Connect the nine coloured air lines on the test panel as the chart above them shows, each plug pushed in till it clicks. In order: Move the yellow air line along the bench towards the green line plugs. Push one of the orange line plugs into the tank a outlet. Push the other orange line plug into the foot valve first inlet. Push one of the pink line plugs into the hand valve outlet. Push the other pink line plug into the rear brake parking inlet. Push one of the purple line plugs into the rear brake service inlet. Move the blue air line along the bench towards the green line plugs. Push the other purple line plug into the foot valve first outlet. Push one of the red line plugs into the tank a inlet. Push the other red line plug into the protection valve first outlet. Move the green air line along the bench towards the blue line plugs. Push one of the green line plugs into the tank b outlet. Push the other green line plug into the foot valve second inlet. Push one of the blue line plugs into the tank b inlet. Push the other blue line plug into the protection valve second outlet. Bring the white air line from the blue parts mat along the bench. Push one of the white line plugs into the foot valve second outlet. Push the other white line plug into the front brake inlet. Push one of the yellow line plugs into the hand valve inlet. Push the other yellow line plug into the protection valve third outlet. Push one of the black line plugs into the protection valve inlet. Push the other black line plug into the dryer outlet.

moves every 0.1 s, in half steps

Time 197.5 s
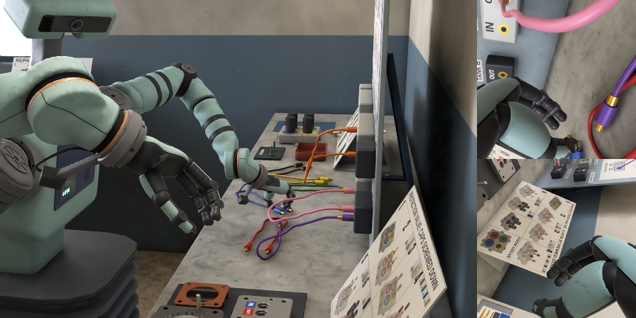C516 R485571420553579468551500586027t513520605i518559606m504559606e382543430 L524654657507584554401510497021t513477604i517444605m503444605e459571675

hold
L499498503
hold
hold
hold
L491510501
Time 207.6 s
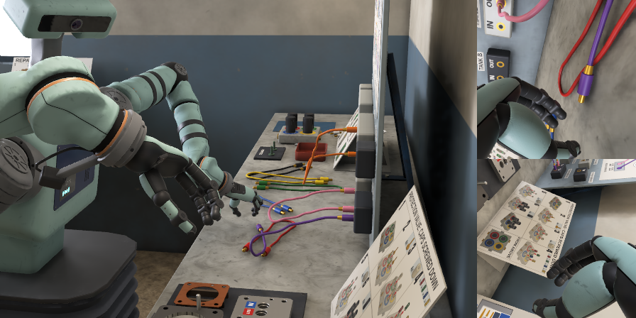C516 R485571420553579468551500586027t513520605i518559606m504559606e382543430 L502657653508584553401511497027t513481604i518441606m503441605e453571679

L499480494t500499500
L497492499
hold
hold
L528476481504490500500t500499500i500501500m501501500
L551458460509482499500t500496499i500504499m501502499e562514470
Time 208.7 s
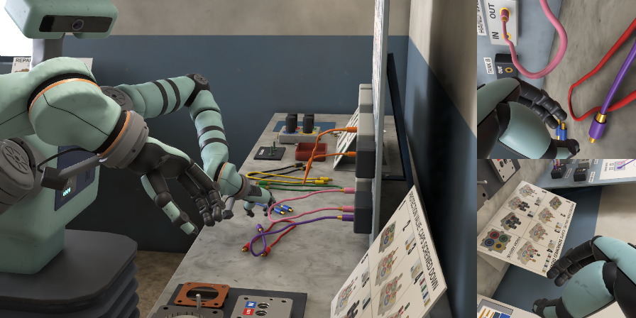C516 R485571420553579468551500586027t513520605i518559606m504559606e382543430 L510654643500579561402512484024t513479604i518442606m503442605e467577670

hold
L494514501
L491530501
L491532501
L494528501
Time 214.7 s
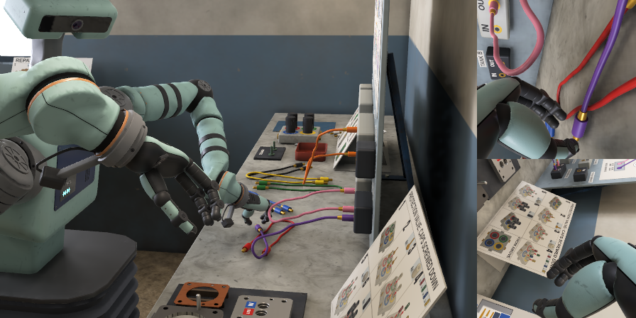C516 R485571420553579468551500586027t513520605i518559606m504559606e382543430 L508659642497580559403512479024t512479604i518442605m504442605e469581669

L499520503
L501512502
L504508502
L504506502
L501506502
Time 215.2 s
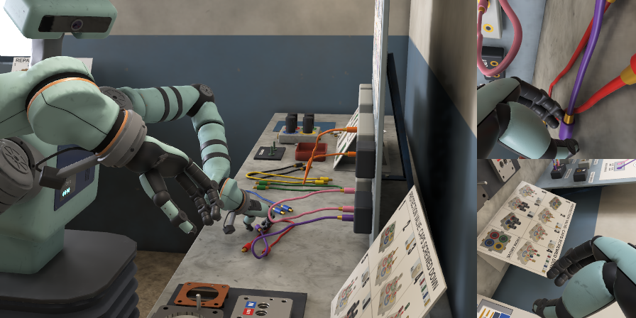C516 R485571420553579468551500586027t513520605i518559606m504559606e382543430 L509664643497580559403512479024t512479604i518442605m504442605e470584668

L500504500
L498502501
hold
L498502501t501501500
hold
Lt501498500i501503500m500503500
Lt501496500i501505500m500506500
L499502503
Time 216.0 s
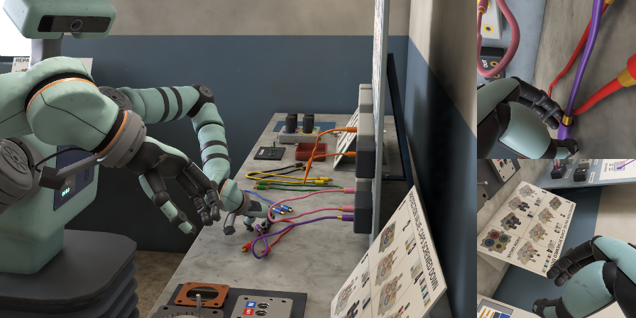C516 R484571420553579468551500586027t513520605i518559606m504559606e382543430 L509664643498580559403513479021t512477604i517443606m504445606e471584668

Lt501496501i501506500m500506500
Li501506500m500506500
Lt500496500i500503499m500506499
Lt500494500i500502499m500506500
Lt500495498i500507498m500502499
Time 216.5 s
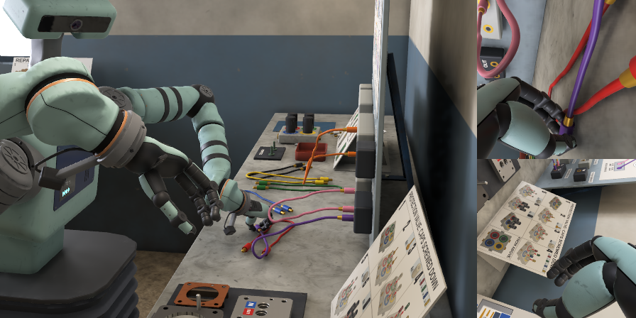C516 R485571420553579468551500586027t513520605i518559606m504559606e382543430 L510664643498580559403513479012t512474605i517447606m504451606e471584667

Lt502488497i500509498m500504498
Lt503482493i500513496m500507496
Lt503480492i499513495
Li499513495m501508496
hold
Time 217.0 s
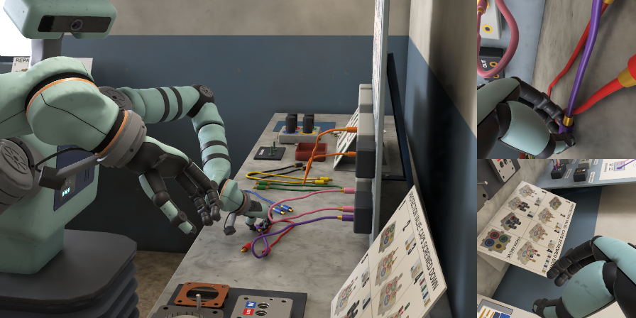C516 R485571420553579468551500586027t513520605i518559606m504559606e382543430 L510664643497580559403512479008t512471604i517450605m503451605e471584667

hold
hold
L497490502498502501500
L494478501496506500500
L489464502t502484494i500511496m500507497
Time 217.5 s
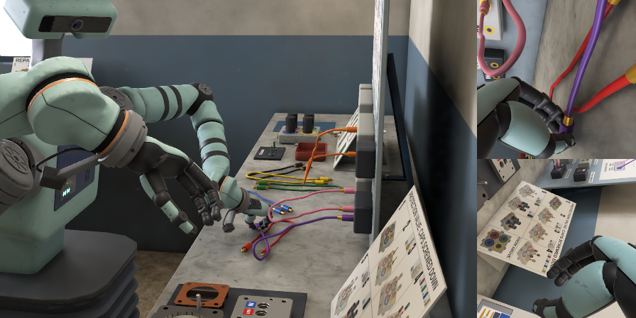C516 R485571420553579468551500586027t513520605i518559606m504559606e382543430 L509662643498581558403512481008t512471604i517450605m504452605e469582669

L486452504t501487496i500510497m499506498
L484440505
L484436505500500500500t501485495
L489448504500508500500t502482493i499512495m501506497
L493462504501518502500t502480492i499513495m501506497
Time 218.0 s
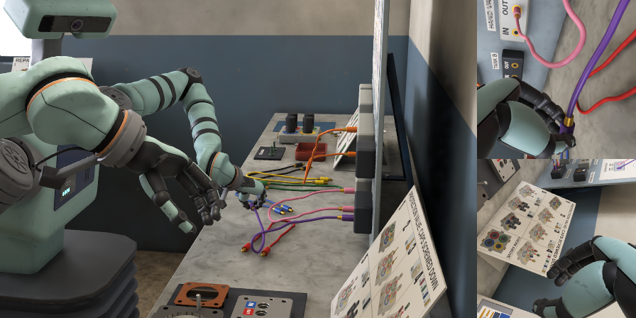C516 R485571420553579468551500586027t513520605i518559606m504559606e382543430 L506648643501582558402512484008t512472604i518450605m503452605e462573674

L509452507502536503500t502483494i499511496m501505497
L524436509502550503500t501486496i500509497m500504498
L544436507502556503500t501484495i500510496m500505498
L560444499502560503500t502482494i500512496m500506498
L567450488503560501500t502480492i499513495m501506497
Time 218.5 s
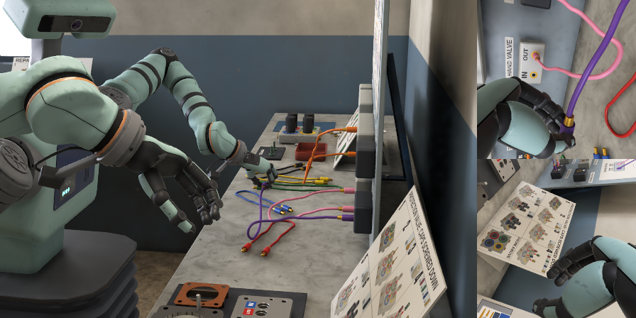C516 R484571420553579468551500586027t513520605i518559606m504559606e382543430 L515633644523581554405508529008t512472605i518450605m503452605e446560679

L569452480503560501500
L564450471501560502500m501507497
L557446466501560502500t502481493
L550442463503560501500
L549438461503560501500
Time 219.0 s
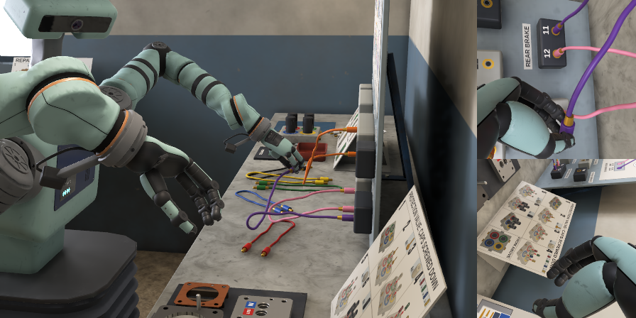C516 R485571420553579468551500586027t513520605i518559606m504559606e382543430 L533620635547580537435504576008t512471604i518450606m504452606e444558679

L549438461502560499500
L549436461502558496500
L553438464503558498500
L554442466503560498500e561504473
L552450469502560496500
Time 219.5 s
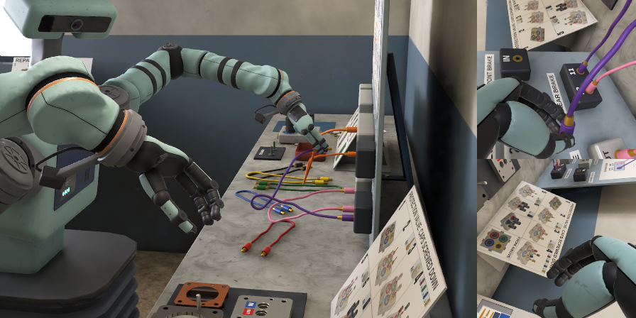C516 R485571420553579468551500586027t513520605i518559606m504559606e382543430 L548604624561579509485501599008t512471604i518450606m504452606e455558675

L548460476501558497500
L536478486501544497500
L524490493501526497500
hold
L500496500500502500500t503484494i499512495m500506497
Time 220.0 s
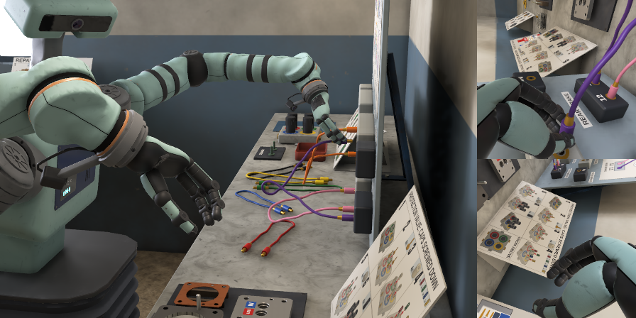C516 R485571420553579468551500586027t513520605i518559606m504559606e381543430 L558599620562578488519500598008t512471604i518450606m504452606e467562668

Lt503487496i499510496m500505498
hold
hold
Lt501486495
hold
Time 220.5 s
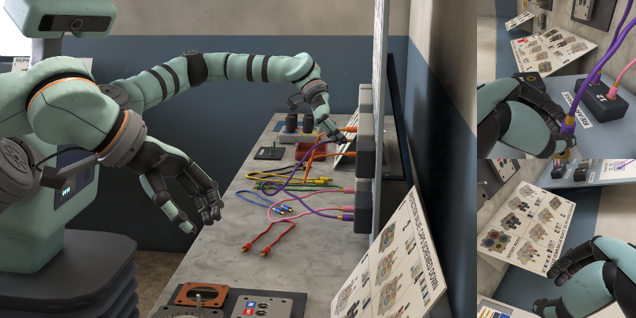C516 R485571420553579468551500586027t513520605i518559606m504559606e381543430 L558599620561578488519500598008t513472605i518450605m504452605e468562668

hold
hold
hold
hold
hold
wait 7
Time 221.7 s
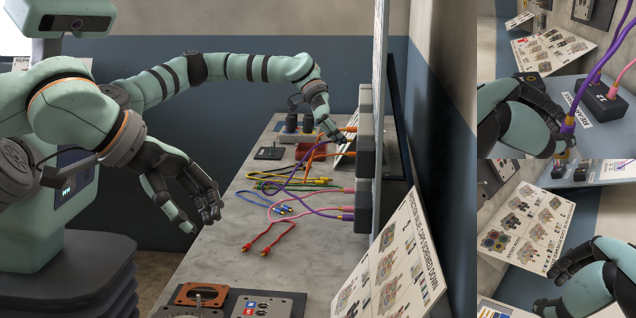C516 R485571420553579468551500586027t513520605i518559606m504559606e381543430 L557599620561578488519500598008t513472605i518450605m504452606e468562668

hold
hold
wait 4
L503494501501508506500
L505492501502514511500e532516479
Le523516484
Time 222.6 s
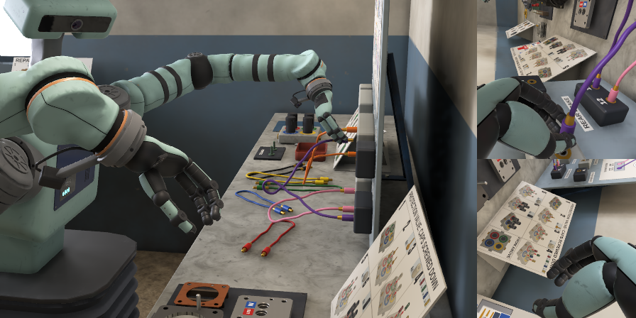C516 R485571420553579468551500586027t513520605i518559606m504559606e382543430 L558599620557581485525500597008t513472605i518450605m504452605e471564666

L501496502500502504500
L498494501
hold
hold
hold
hold
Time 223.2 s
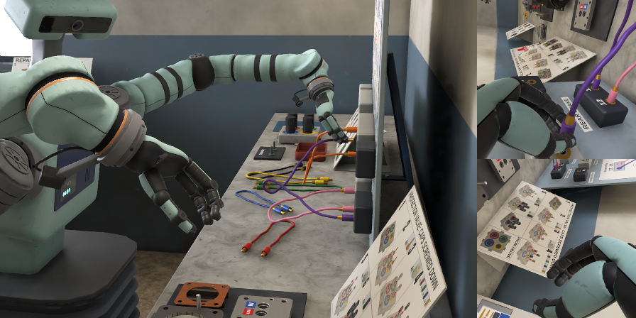C516 R485571420553579468551500586027t513520605i518559606m504559606e382543430 L558598620556582485526500597008t513472605i518450605m504452605e472564665

hold
hold
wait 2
Lt500486496i499511496m500503499
hold
hold
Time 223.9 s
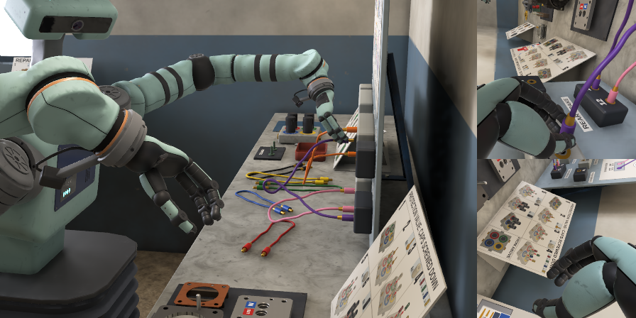C516 R485571420553579468551500586027t513520605i518559606m504559606e382543430 L558598620556582485526500597008t512472605i518450605m503452606e472564665

hold
hold
hold
hold
hold
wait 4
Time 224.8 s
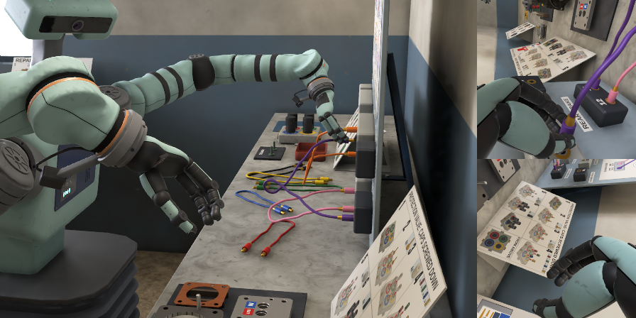C516 R485571420553579468551500586027t513520605i518559606m504559606e382543430 L559598620556582485526500597008t512472605i518450605m503452606e472564665

hold
hold
hold
hold
L499498498501496497500
L501498497501492497500
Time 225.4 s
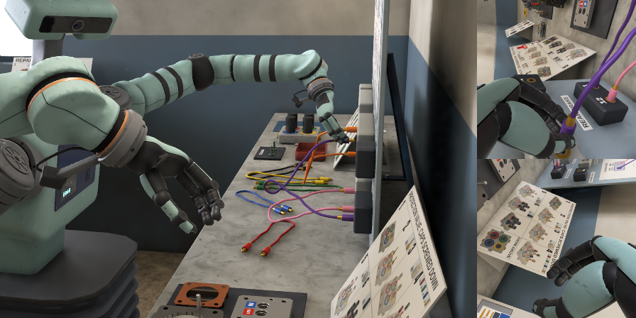C516 R485571420553579468551500586027t513520605i518559606m504559606e382543430 L559599620557581486523500597008t511472605i518450605m503452606e472564665

Re503500498 L503496498e503510498
L506496499500498500500e512516493
L506498499e515512491
L507498500t503486495e511510491
L504496500
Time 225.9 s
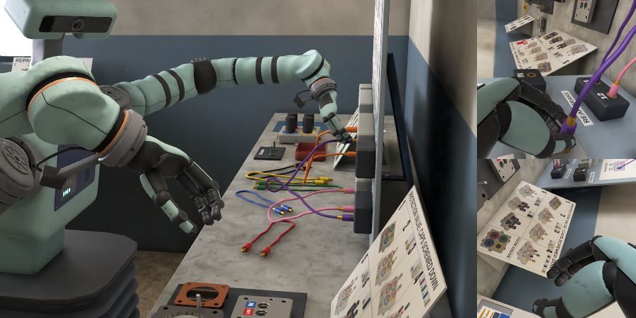C516 R485570420553579468551500586027t513520605i518559606m504559606e382543430 L561598619557581487522500598008t512472605i518450605m503452606e473567664

Lt502484494i498512495m500504498
Lt502483494i498514495m500505498
Lt501484494i499512495m500504498
Lt501483494i500513495m501505498
Lt501481493i500515494
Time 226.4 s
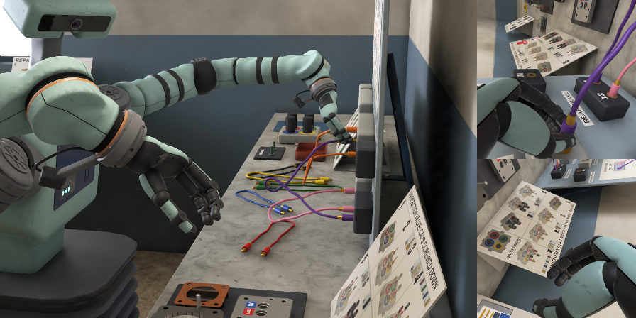C516 R485571420553579468551500586027t513520605i518559606m504559606e382543430 L561599619557581487522500598008t513472605i518450605m504452606e473567664

L504496500
L509496499
L511496498e514514489
L508498498e511514491
L506498499e506508494
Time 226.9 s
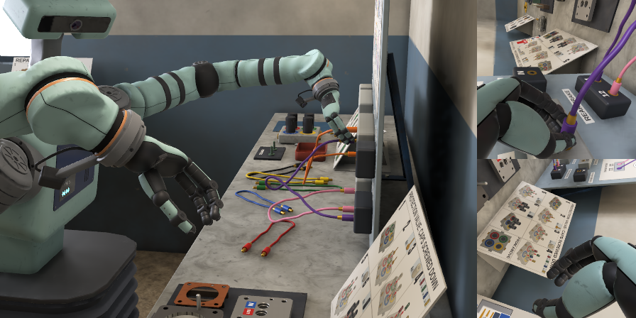C516 R484570420553579468551500586027t513520605i518559606m504559606e382543430 L562598619557581487522500598008t513472605i519450605m504452606e475569663

hold
hold
hold
hold
hold
hold
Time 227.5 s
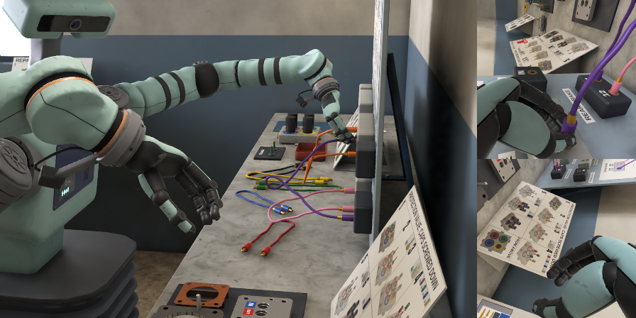C516 R484571420553579468551500586027t513520605i518559606m504559606e382543430 L562598619557581488522500598008t513472605i519450605m504452606e475569663

L498500501t500486495i498511495m500504498
L490500503t500495499i499504499m500501500
L483502503500498496500t500501500i500499500m500499500e479510519
L474502504498498489500t501501500i501499500m500499500
L474502506497498488500t502501500i501498500m500498500
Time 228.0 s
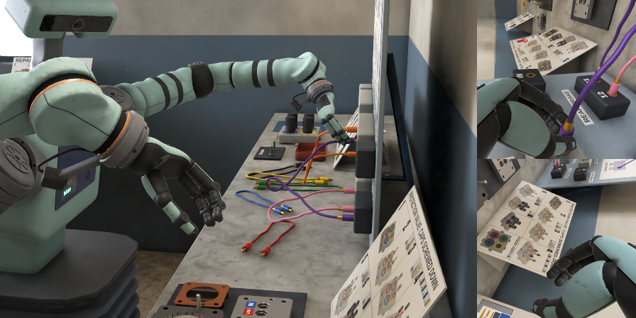C516 R485571420553579468551500586027t513520605i518559606m504559606e382543430 L560599619561579488520499598012t511474605i518449606m504451606e471570667

L481500504496498489500t502501500i501497500m500498500
L491500501t501505499i500494500m500493499
L497500499499500498500t500504500m500493499
Li499497500
Lm500498500
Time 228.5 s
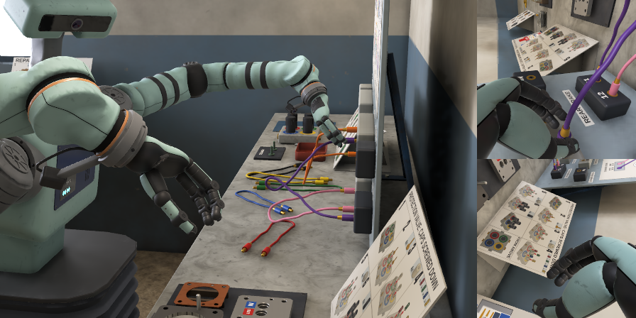C516 R485571420553579468551500586027t513520605i518559606m504559606e382543430 L558600620565575487519500598023t513478605i518443605m504443605e467570670

hold
hold
L494496501
hold
L498496501
L498496501
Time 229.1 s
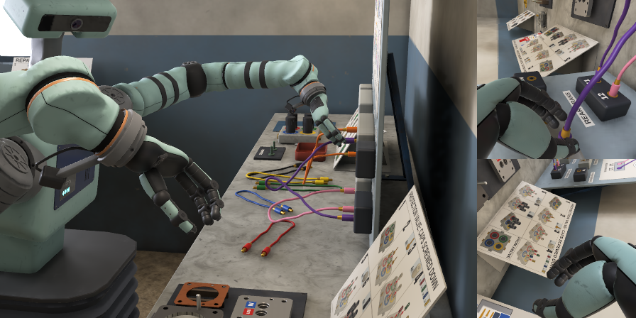C516 R485571420553579468551500586027t513520605i518559606m504559606e382543430 L558599620565575487519500598023t513479605i518443605m504443605e467570670

hold
hold
Lt500493500i500506500m500505500
hold
Lt500493500i500506500m500505500
Lt500494500i500506500m500505500
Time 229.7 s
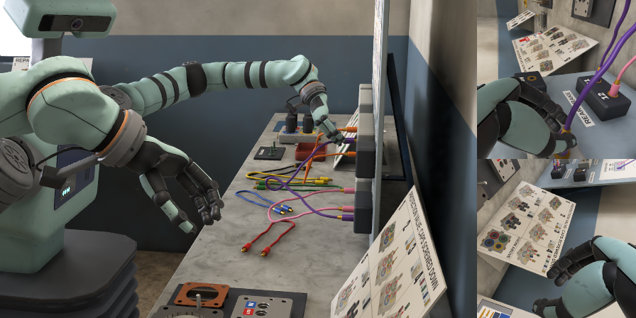C516 R485571420553579468551500586027t513520605i518559606m504559606e381543430 L558599620565575487519500598011t513472605i518449606m504448605e467570670

Lt500494500i500506500m500505500
Lt500499500i500506500m500505500
Lt500498499i500505500m500501500
Lt500491497i499505498m500502499
Lt501485495i499507496m500503498
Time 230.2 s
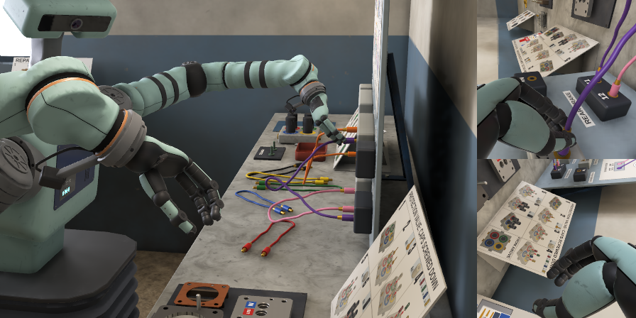C516 R485571420553579468551500586027t513520605i518559606m504559606e382543430 L557599620565575487519500598006t513471605i518454606m504451606e467570670

Lt501481494i499510495m500505498
Lm500505498
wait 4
L499494498
L502492499
L504494500
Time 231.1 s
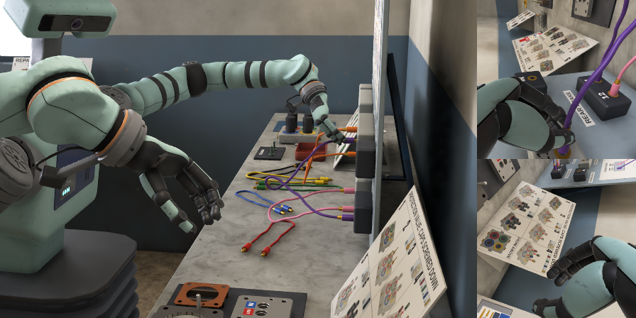C516 R485571420553579468551500586027t513520605i518559606m504559606e382543430 L558599620565575487519500598004t513469605i519453606m504451605e467570670

L508496498
L511498498
L513498499
L513500499
L513500499
